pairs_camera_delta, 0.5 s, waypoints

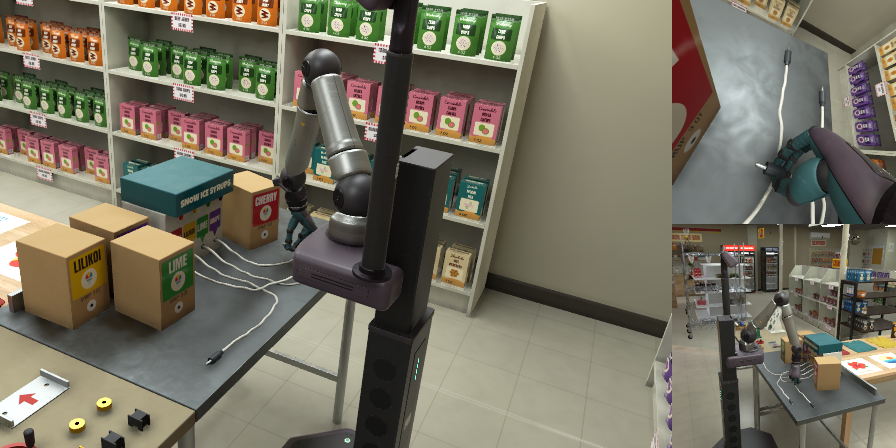R -135 71 1869, -39 91 12, 71 21 67, 11, tips 15 33 124, 24 58 126, 6 60 125, -10 43 55, -22 42 51. Base. Camera 885, 9 -91 -41

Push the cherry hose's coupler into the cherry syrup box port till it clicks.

position x=-35 y=-18 z=+30 rotation rx=-0.2 ry=-0.7 rz=+0.3 grip=-11 thumb thumb_x=+3 thumb_y=+25 thumb_z=-9 index index_x=-3 index_y=-15 index_z=-5 middle middle_x=+0 middle_y=-8 middle_z=-4 ring ring_x=+0 ring_y=-1 ring_z=+0 little little_x=+0 little_y=+0 little_z=+0
